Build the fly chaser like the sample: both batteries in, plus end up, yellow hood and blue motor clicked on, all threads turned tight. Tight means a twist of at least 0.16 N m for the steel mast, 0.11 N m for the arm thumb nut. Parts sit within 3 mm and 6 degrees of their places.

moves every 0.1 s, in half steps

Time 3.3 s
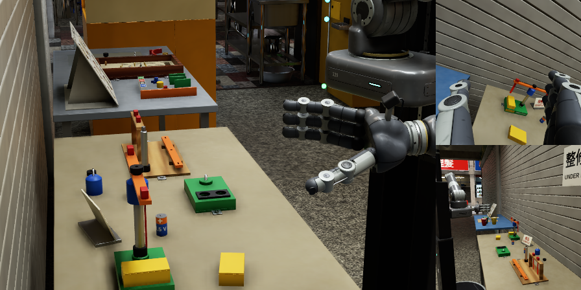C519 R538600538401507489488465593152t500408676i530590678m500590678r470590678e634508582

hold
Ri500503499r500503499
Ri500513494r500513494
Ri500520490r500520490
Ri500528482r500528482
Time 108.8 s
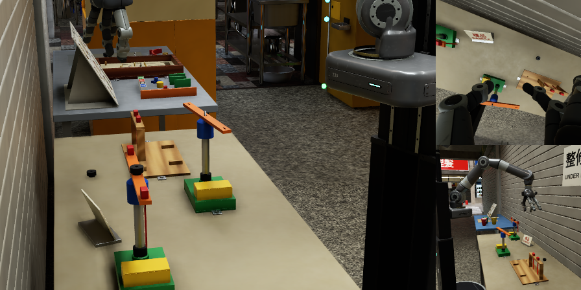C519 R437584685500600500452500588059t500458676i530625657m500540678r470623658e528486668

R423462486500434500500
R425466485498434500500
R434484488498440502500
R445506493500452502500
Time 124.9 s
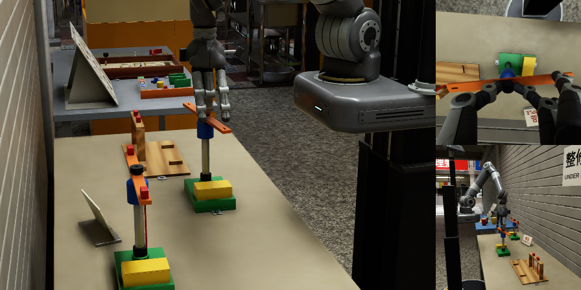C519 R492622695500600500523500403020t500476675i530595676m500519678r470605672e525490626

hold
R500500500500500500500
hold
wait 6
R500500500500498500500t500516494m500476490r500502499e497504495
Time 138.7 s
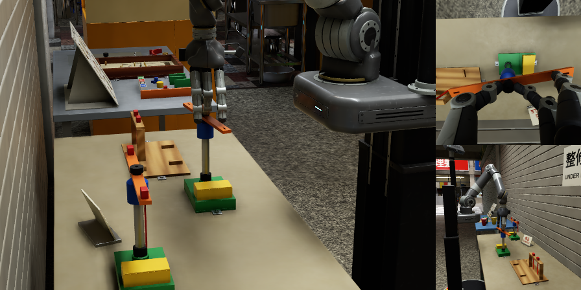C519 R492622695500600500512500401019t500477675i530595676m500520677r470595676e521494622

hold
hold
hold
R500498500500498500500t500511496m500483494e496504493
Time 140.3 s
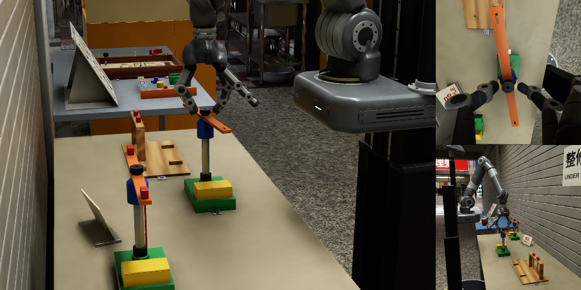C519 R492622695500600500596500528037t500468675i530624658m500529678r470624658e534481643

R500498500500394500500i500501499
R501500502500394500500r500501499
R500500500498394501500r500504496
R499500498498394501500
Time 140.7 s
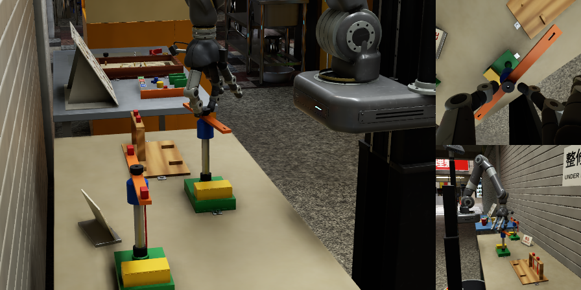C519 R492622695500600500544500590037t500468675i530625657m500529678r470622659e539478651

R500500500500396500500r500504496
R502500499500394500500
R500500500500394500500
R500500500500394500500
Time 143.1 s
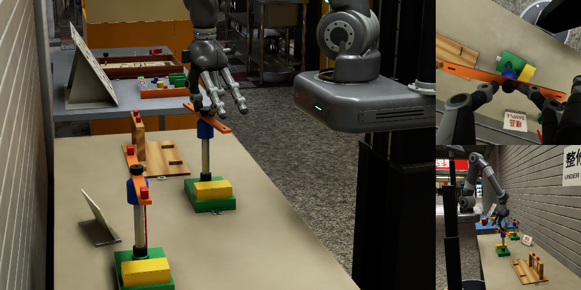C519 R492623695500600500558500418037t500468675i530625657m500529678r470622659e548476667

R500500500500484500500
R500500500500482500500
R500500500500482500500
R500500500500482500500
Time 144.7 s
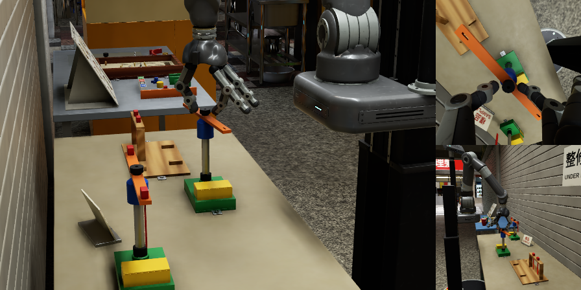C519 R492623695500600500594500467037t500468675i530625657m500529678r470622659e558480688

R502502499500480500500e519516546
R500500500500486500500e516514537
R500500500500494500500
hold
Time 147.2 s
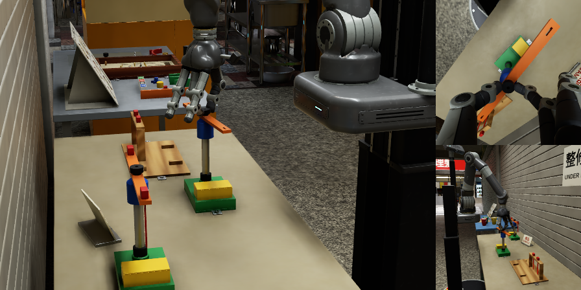C519 R492623695500600500433500426022t500476675i530608671m500521677r470607671e554478680

R500498500500604500500
R500498500500602500500
R501498502500602500500
R501498502500602500500
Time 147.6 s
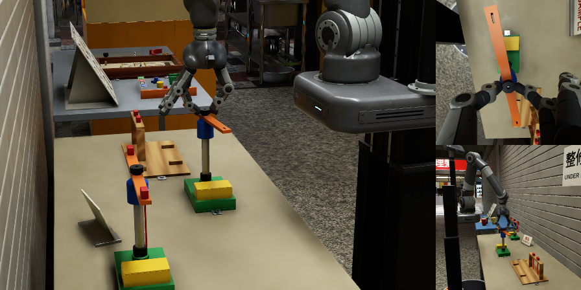C519 R492623695500600500400500497022t500476675i530608670m500521678r470606671e552477676

R500498500500602500500
R501498502500602500500
R501498502500600500500
R500498500500602500500
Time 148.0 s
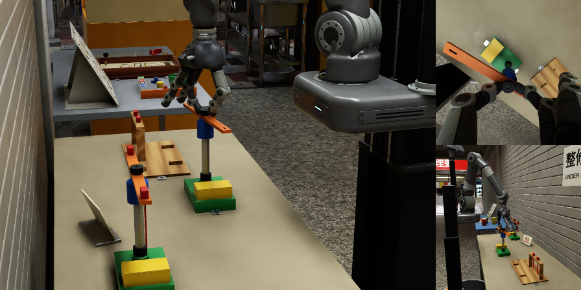C519 R492623695500600500427500568022t500476675i530608670m500521677r470606671e550477673

R500498500500602500500e499498494
R501498502500602500500
R501498502500602500500
R500498500500602500500
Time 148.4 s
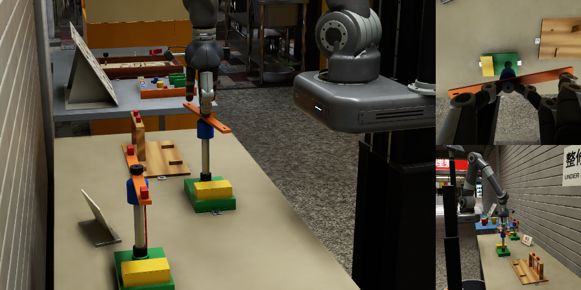C519 R492623695500600500497500600021t500476675i530608670m500521677r470606671e549477671

R502498499500602500500
R502498499500602500500
R500498500500602500500
R500498500501602502500
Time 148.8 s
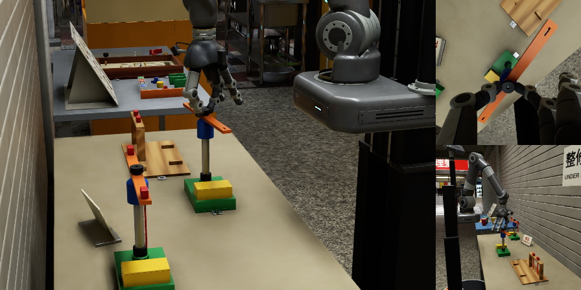C519 R492623695501600500569500572021t500476675i530608670m500521677r470606671e548477668

R502498499501602502500
R502498499500602500500
R500498500500602500500e498500497
R500498500500600500500
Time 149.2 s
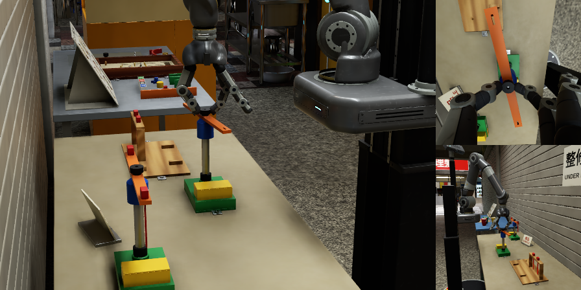C519 R492623695500600500599500512021t500476675i530608670m500521677r470606671e547477666

R500498500500592500500
R499498498500578500500
R500498500500554500500e496500484
R500498500500532500500e489500476
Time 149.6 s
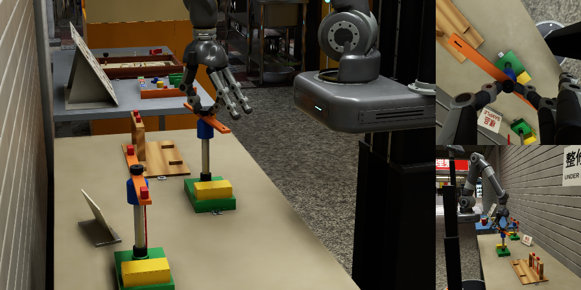C519 R492623695500600500585500447020t500477675i530608670m500520677r470606671e546477664

R500498500500522500500e486502471
R500498500500522500500e484502468
R500498500500522500500e484504468
R500498500500520500500e484504468
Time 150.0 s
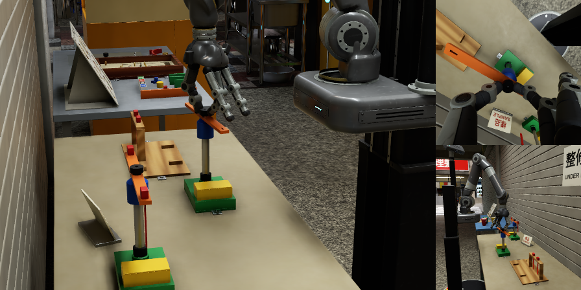C519 R492623695500600500575499433020t500477675i530608670m500520677r470606671e542477657

R500498500501514502500
hold
hold
hold
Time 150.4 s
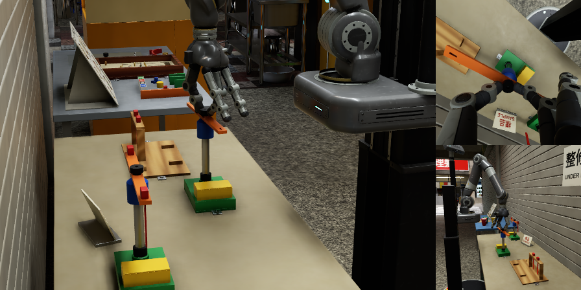C519 R492623695500600500571500429020t500477675i530608670m500520677r470606671e541478655

hold
R498496501500502500500
hold
hold
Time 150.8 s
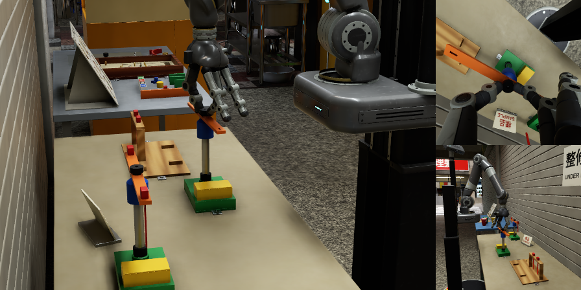C519 R492623695500600500570500429020t500477675i530608670m500520677r470606671e541478655

R500496500500502500500t500512495m500481492r500501499e498500492
R500496500500504500500t500503499m500495499r500501500e497500490
Rt500499500m500501500
Rt500498500m500502500r500501499
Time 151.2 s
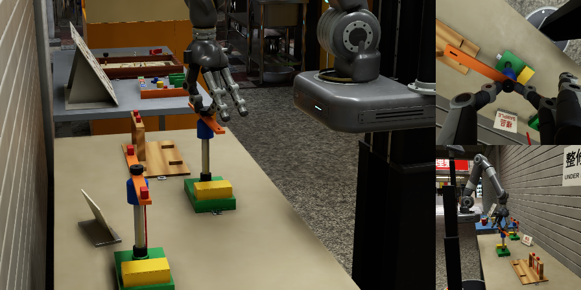C519 R492622695500600500569500428022t500476675i530608670m500521678r470605672e540478654

Rt500497500m500503500
R500500500t500494500i500502499m500505500r500502499
Rt500494500i500509494m500506500r500511493
Rt500496500i500507495r500513491
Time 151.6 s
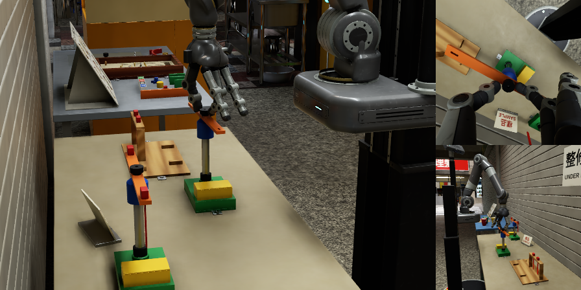C519 R492622695500600500569500428032t500471675i530610669m500526678r470609669e541478654

Ri500512490r500508494
R502502499i500508493r500506495
Rr500507494
Ri500509492r500507494
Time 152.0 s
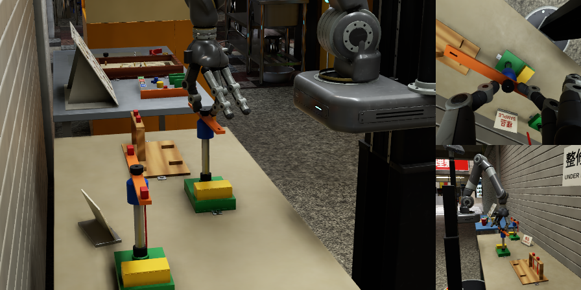C519 R492623695500600500569500428036t500469675i530617664m500529678r470618663e541478654

hold
hold
R500480500t500491500i500505496m500508500r500501499e517496493
R497460504500496500500e530490488
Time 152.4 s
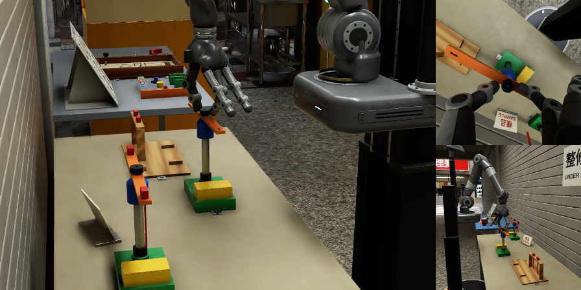C519 R492621695500600500569500428038t500468675i530624658m500530678r470624657e542477653

R487450521499478503500i500501499e527492499
R473454543499460503500
R462478558499446503500r500502498
R456506564500436504500
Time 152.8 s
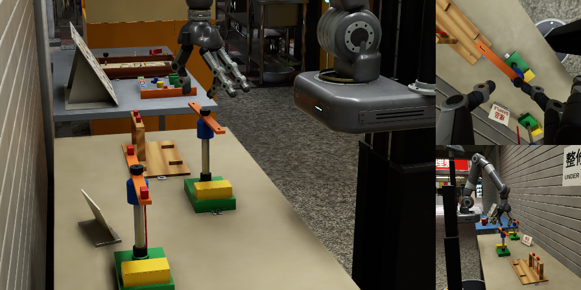C519 R487612703498600499586501450053t500461675i530625657m500537678r470623659e543477655

R452520566503432505500
R451520569504430507500
R452518573502430508500
R452518573504428507500
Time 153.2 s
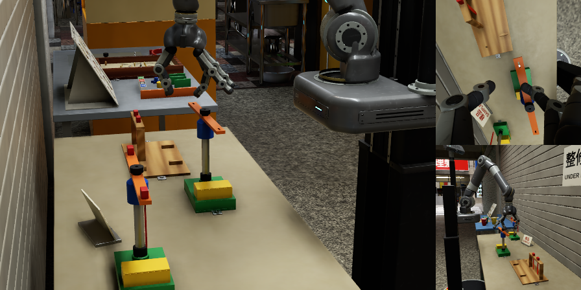C519 R476616718495600498600505501053t500461675i530625657m500537678r470623659e530483663

R451520571505428509500
R452520570505430509500
R453518572507430508500
R451518571507428508500e482534570
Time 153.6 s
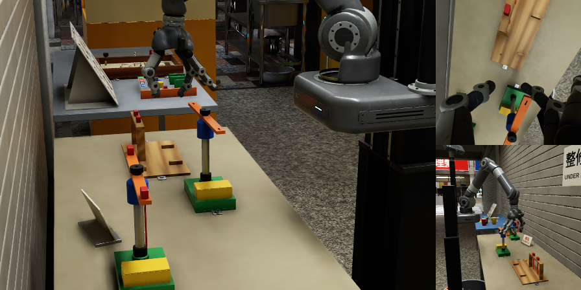C519 R465621734491600498584509553053t500460675i530625657m500537678r470623659e522491677

R450518570508428509500
R451518571508430509500
R451518571509430508500
R451520571510430510500
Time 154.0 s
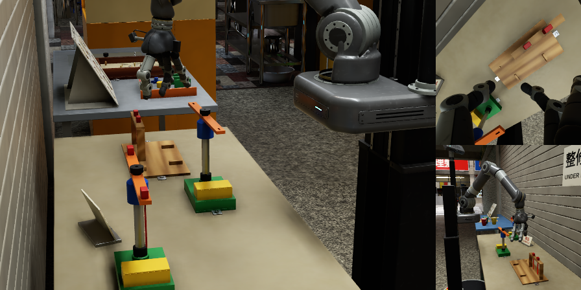C519 R454625750487599497543509590053t500460675i530625657m500537678r470623659e518500692

R451520571510430510500
R453520572510430510500
R456532561509438508500
R466548549508452507500
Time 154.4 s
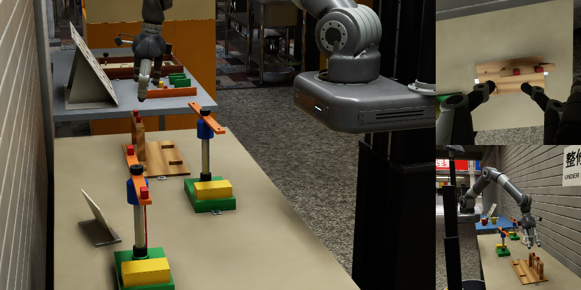C519 R444631765483598495492504600053t500460675i530625657m500537678r470623659e515514707

R479548528507472505500
R492540509505488504500
R497524499
hold
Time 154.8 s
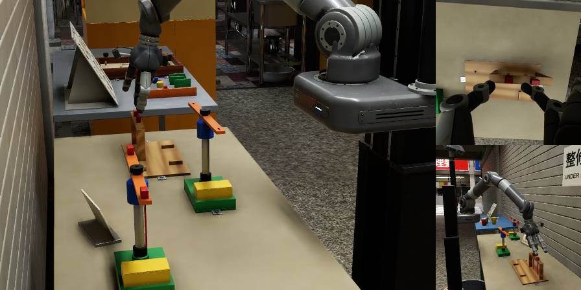C519 R441639769481598495478500598053t500460675i530625657m500537678r470623659e514521712

hold
hold
hold
R500500500
hold
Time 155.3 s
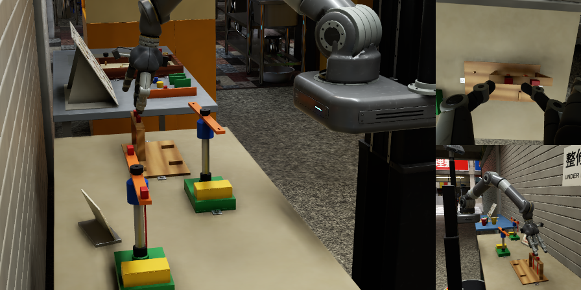C519 R441640769481598496479500598053t500460675i530625657m500537678r470623659e514521712

R500498500
hold
hold
hold
R497512499t500504500m500495500r500502498
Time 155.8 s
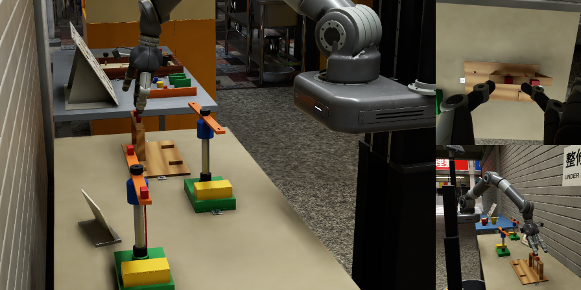C519 R441639769481598496479500598053t500460675i530625657m500537678r470623659e514521712

R496524500
R496534500t500504500m500495500
R497534499t500504500m500495500
R500526500t500504500m500495500
